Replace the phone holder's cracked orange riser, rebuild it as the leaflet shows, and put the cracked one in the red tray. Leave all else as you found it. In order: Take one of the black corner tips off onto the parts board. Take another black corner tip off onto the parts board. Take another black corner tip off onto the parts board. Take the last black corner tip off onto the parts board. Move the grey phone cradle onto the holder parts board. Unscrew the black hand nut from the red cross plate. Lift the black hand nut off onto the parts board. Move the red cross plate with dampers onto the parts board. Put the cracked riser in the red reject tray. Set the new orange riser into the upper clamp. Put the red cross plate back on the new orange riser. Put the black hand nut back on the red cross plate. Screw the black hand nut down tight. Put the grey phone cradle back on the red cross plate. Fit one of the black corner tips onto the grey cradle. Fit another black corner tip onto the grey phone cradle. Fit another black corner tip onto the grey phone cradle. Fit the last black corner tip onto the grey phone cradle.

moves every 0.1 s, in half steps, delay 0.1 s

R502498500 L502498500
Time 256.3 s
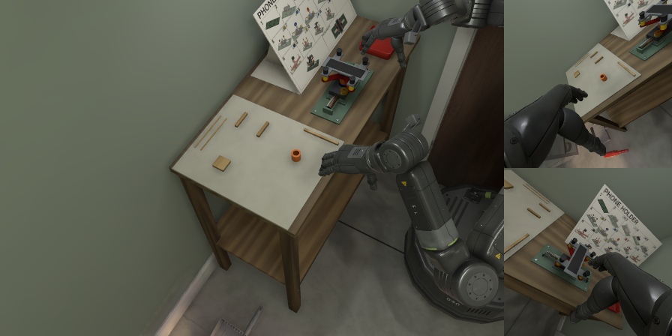C556 R569731491500600500418500557096t515488623i521606624m504606625r487607622l472604602e636725524 L536733396500600500583500443096t515512623i521394624m504394625r487393622l472396602e587734331

B500502500
B501508500
B503516500
R501498496 B505525500
L498500498 B506532500
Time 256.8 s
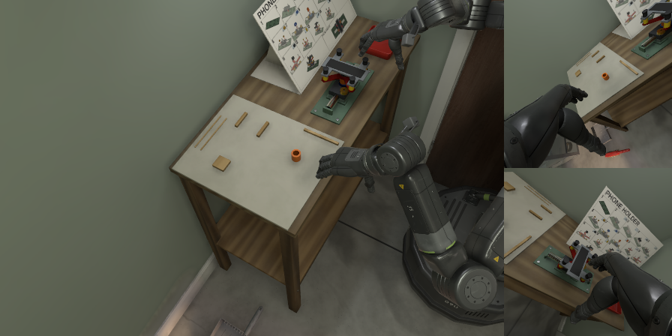C556 R566731488500600500418500557096t515488623i521606624m504606625r487607622l472604602e633725522 L533733393500600500583500443096t515512623i521394624m504394625r487393622l472396602e585734329

B507539500
B508545500
B509551500
B510556500
B511559500
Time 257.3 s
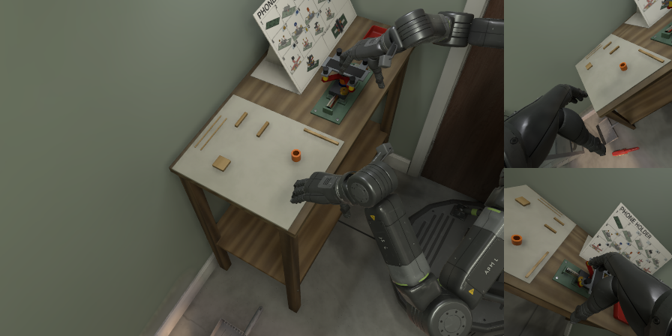C556 R549731471500600500418500557096t515488623i521606624m504606625r487607622l472604602e618725506 L516733376500600500583500444096t515512623i521394624m504394625r487393622l472396602e570734313

B511561500
B511563500
B511563500
B511561500
B511558500
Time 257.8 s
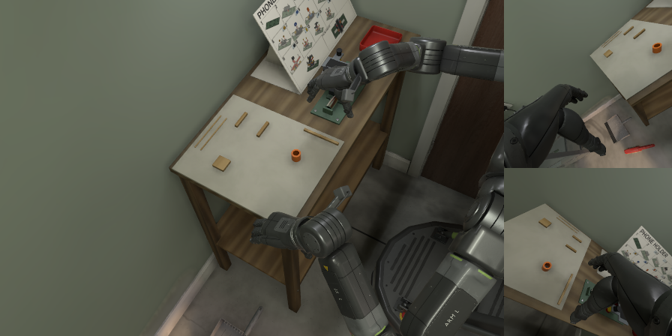C556 R526731447501600500418500557096t515488623i521606624m504606625r487607622l472604602e595725483 L493733352500600500583500443096t515512623i521394624m504394625r487393622l472396602e547734290

B510556500
B509551500
L504496501 B508546500
B507539500
B506532500
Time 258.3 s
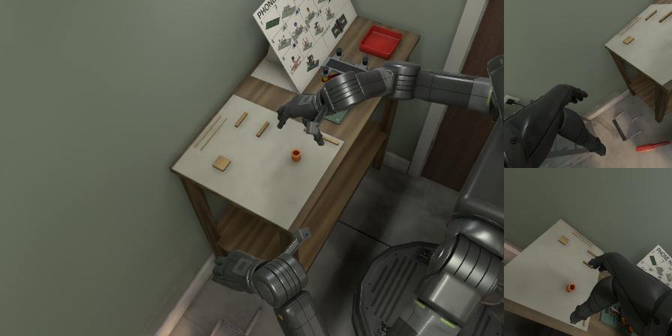C556 R506731427501600500418500557096t515488623i521606624m504606625r487607622l472604602e575725463 L473733332500600500583500444096t515512623i521394624m504394625r487393622l472396602e526734269

B505525500
B503517500
B501509500
hold
hold
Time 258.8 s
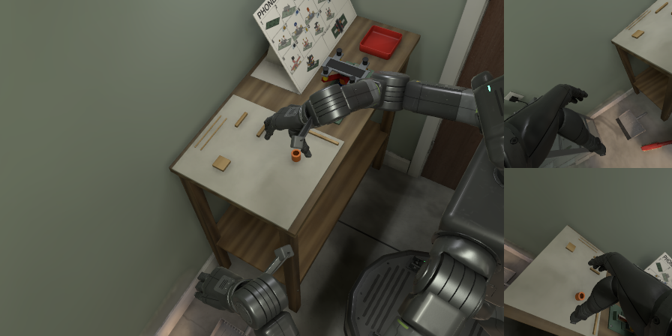C556 R499731420501600500418500557096t515488623i521606624m504606625r487607622l472604602e566725454 L466733325500600500583500444096t515512623i521394624m504394625r487393622l472396602e518734261

hold
hold
hold
hold
hold
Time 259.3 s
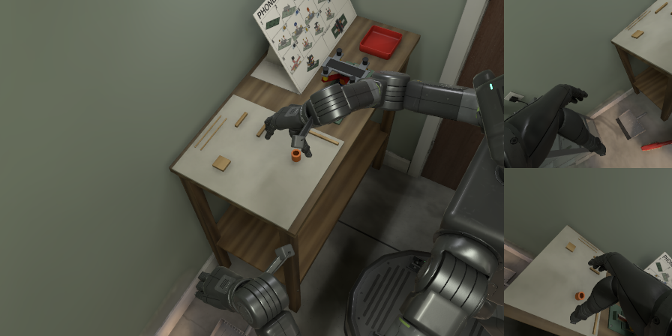C556 R499731420501600500418500557096t515488623i521606624m504606625r487607622l472604602e566725454 L466733325500600500583500443096t515512623i521394624m504394625r487393622l472396602e518734261

hold
hold
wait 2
Rm500498500
Ri498500500m500481499r500489501l500498501
Ri496500500m500456485r500458494l502476507
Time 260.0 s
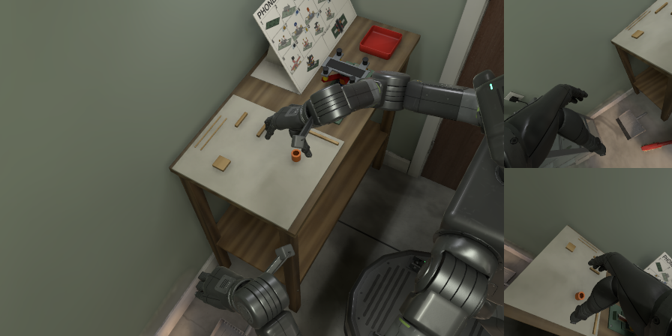C556 R499731420500600500418500557096t515488623i521606624m504606625r487607622l472604602e566725454 L467733325500600500583500444096t515512623i521394624m504394625r487393622l472396602e518734261

Ri495500500m502446462r502437467l506446496
Rm502461457r503452448l507440467
Ri498500500m502484471l505464455
Rl501491467
Rm500499494l500501486
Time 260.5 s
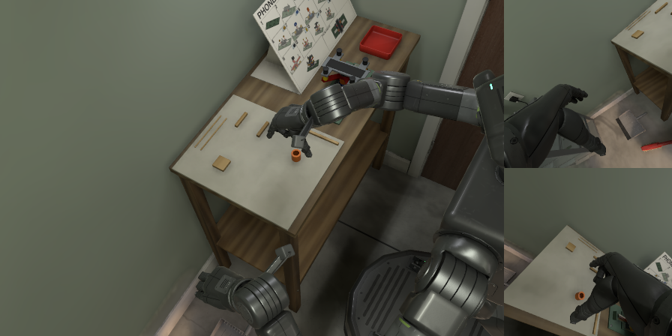C556 R499731420500600500418500557071t515488623i516604624m506544581r490540574l479537575e566725454 L467733325500600500583500444096t515512623i521394624m504394625r487393622l472396602e518734261

Ri500499500m500500495r500500495l500501495
R504484501t500506502i500494502l500501497e498482504
R504460502t500511501i500489501e495456511
R516444520t500511501i500485501e508434533
R535444545502500502500t500511500i500489500e533426561
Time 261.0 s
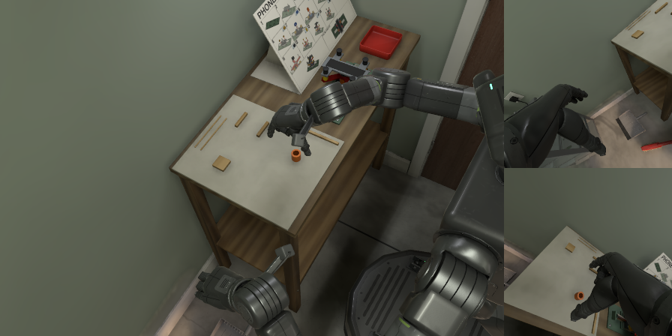C556 R499728420500600500418500557062t515494625i515598626m506543574r490540566l478539560e566721455 L467733325500600500583500444096t515512623i521394624m504394625r487393622l472396602e518734261

R556460570502498502500t500511500i500490500e562432584
R568480585502498502500t500511500i500490500e585444595
R571496592500498502500t500510500i500496500e601452594
R571502590500498502500t500503500i500497500e612452585
R571502590502498502500t500503500e614464571
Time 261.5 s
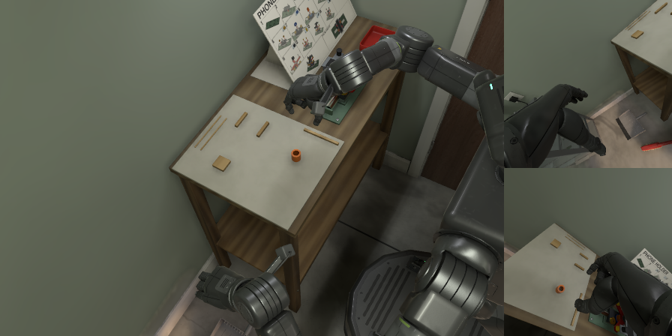C556 R511721436498600502417498556036t515511625i515581626m506543574r490540566l478539560e582706474 L467733325500600500582500443096t515512623i521394624m504394625r487393622l472396602e518734261

R573502592502498502500t500505499i500493499e613490559
R573504592502498502500t501524496i502475495m500500498r500501498l501500498e611510548
R571508592t500505500i500495500m500501500r500501500l501500500e614518541
R569512589502498502500t499493501i499509501m500500501r500500501
R569514589l500500501
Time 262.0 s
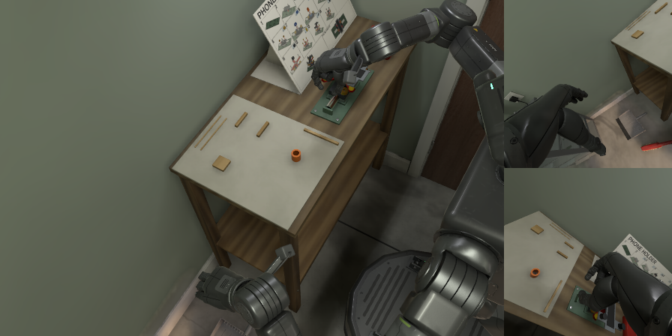C556 R528722458496600503416495554012t516527623i516565624m506543573r490540565l479539559e610704488 L467733325500600500583500443096t515512623i521394624m504394625r487393622l472396602e518734261

R569522589t500493500
R569526589500500502500
R561526578
R550522565
R531516538
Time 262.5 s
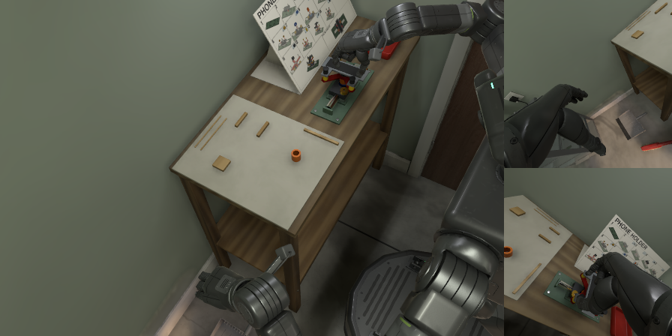C556 R544727479495600503416494554031t515515624i515579625m506543574r490540566l479539560e637708491 L467733325500600500583500443096t515512623i521394624m504394625r487393622l472396602e518734261

R514508518
hold
hold
R500498500
hold
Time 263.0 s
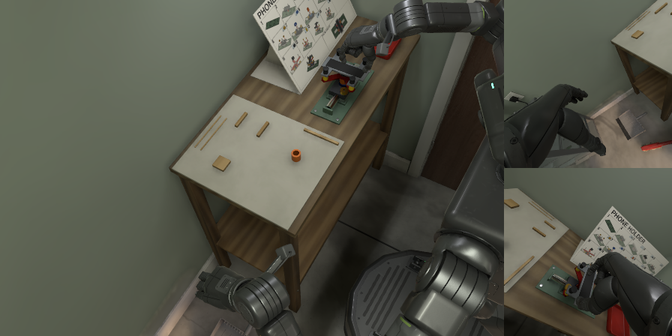C556 R548730484495600503416494554032t515514624i515579625m506543574r490540566l479539560e643709491 L467733325500600500583500444096t515512623i521394624m504394625r487393622l472396602e518734261

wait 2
R500500500t500501500
R500514500t500502500i500499500
R500530500t501516498i501485498m500500499r500500498l500500499
R502540500t500502500i500498500m500501500r499500500l500499500
R502538498t500509499i501491499m500500499r500500499l500500499
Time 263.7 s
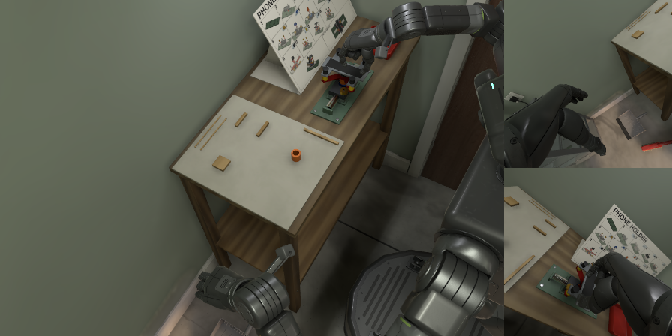C556 R548733484495600503416494554019t516523623i516571624m506543574r490540565l479539559e644710490 L467733325500600500583500444096t515512623i521394624m504394625r487393622l472396602e518734261

R502526498t499495501i499504501m500500501r500500501l500500501
hold
hold
hold
R500498500500500498500
hold
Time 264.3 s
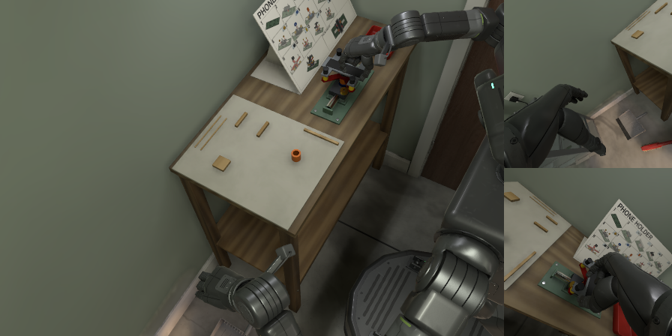C556 R548738484495600503416494554025t514519624i515574626m506543575r490540566l478539560e645711490 L467733325500600500583500444096t515512623i521394624m504394625r487393622l472396602e518734261

hold
hold
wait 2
R502496502
hold
hold
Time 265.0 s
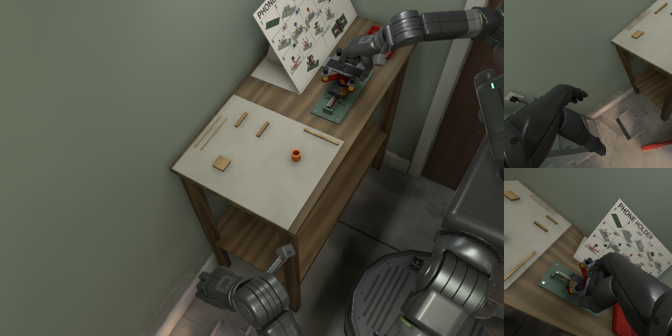C556 R548738484495600503416494554025t514519624i515574626m506543575r490540566l478539560e645711490 L467733325500600500583500444096t515512623i521394624m504394625r487393622l472396602e518734261

hold
R502510500t500504500i500496500
R502522500500500502500t500506500i500494500
R502532500i500494500
R502530500t500505500i500494500
R500518500t500504500i500494500
